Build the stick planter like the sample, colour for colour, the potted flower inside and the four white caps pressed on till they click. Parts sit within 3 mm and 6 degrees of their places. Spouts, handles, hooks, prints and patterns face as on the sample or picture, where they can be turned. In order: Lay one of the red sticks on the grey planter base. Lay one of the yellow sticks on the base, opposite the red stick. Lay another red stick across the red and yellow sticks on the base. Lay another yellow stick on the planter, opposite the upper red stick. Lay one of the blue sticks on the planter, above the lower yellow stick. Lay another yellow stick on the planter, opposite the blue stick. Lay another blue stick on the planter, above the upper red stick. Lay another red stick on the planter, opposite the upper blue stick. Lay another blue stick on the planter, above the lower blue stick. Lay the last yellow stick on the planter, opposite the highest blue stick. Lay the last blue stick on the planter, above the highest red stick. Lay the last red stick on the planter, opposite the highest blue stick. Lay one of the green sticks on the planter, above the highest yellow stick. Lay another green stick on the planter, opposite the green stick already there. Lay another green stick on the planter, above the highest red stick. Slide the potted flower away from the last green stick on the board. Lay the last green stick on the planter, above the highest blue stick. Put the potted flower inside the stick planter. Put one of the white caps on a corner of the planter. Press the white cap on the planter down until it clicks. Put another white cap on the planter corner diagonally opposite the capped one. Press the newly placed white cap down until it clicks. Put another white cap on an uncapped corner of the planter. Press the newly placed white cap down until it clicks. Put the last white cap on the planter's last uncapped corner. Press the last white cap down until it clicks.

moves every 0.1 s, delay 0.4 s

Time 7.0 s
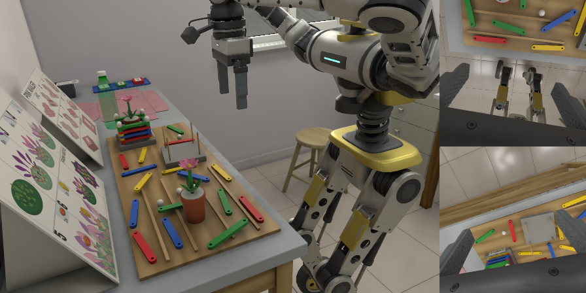C526 R503544501500600500527500404110e527503568 L504553417500600500472500596110e564506378

hold
B495500500
B484500500
B468500500
B455500501
B447500501
B444500501
B447500500
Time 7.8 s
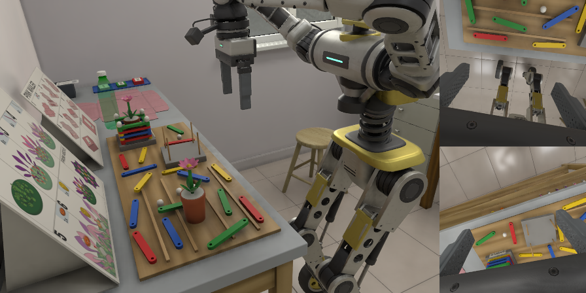C526 R506545502500600500527500404110e529503569 L508553418500600500472500596110e566506378

B455500500
B468500500
B484500501
B496500504
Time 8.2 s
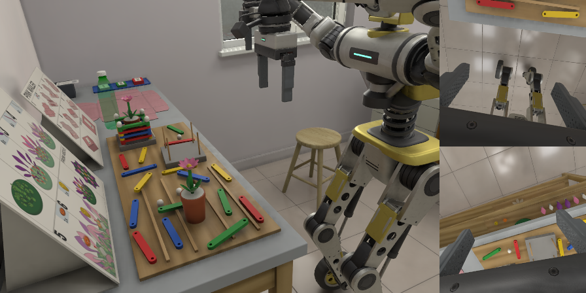C526 R529544508500600500528500404110e550503574 L530553424500600500472500596110e587506384

B501500512
B502500525
B501500538
L501500499 B500500549
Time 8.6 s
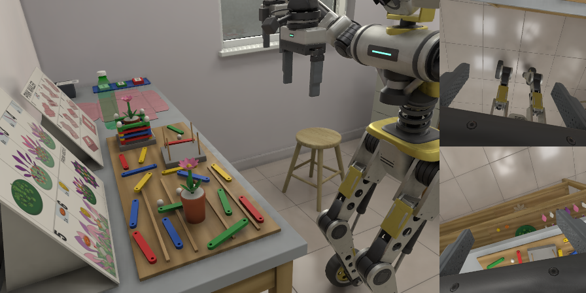C526 R541544512500600500528500404110e564503578 L543552428500600500472500596110e602506388

R500500499 B499500558
R500500499 L501500499 B499500565
B499500571
R500500499 B500500575
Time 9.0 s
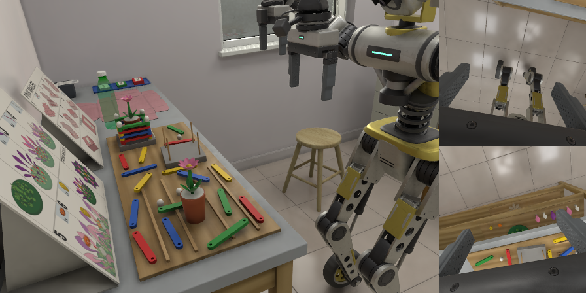C526 R538544503500600500536500407110e558503573 L547553419500600500464500593110e609506386

B500500577
B500500577
B500500574
B500500569
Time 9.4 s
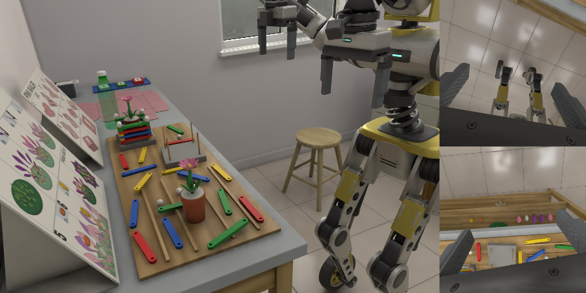C526 R539544482500600500554500416110e544503556 L564553402500600500446500584110e630506382

B500500562
B500500553
R500500501 B500500543
B500500531
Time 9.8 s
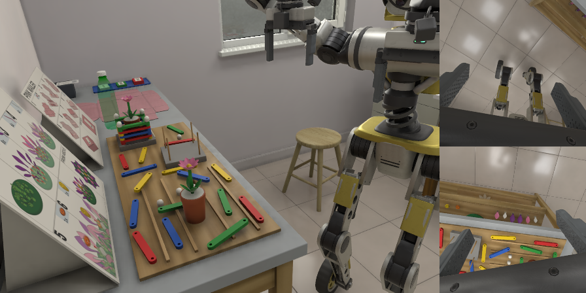C526 R544544459500600500572500430110e532503532 L587553387500600500428500570110e656506383

B500500519
L499500501 B501500508
R499500501 L498500501 B508500501
B521500499
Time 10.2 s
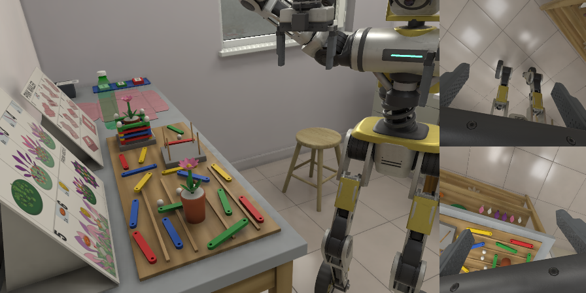C526 R550544445500600500581500442110e527503514 L603553381500600500419500558110e673506387

B535500500
B547500500
B555500500
B560500500
